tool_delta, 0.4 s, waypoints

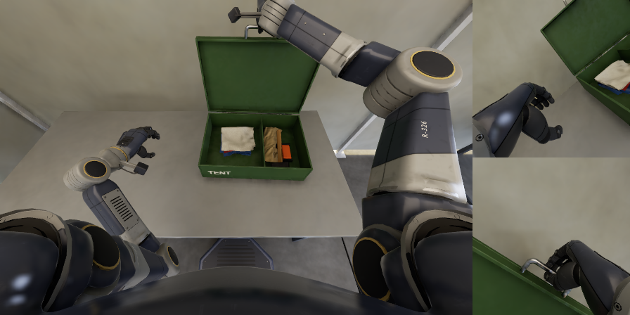R 86 219 693, 2 78 63, 2 -63 78, 6, tips 15 38 124, 21 59 125, 4 59 125, -12 59 122, -28 55 110. L -308 471 356, 6 90 43, -13 44 -89, 50, tips 14 -14 124, 21 -79 125, 4 -80 125, -13 -80 122, -28 -81 109. Base. Head 0 57. Camera 718, 0 84 54, 100 0 0

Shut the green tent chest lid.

R500455466501500500494t503526488i499485494m500492497r500495498l500501500 L500500500500500500501t500499500i500501500m500501500r500500500l500500500 B500500500 E501500
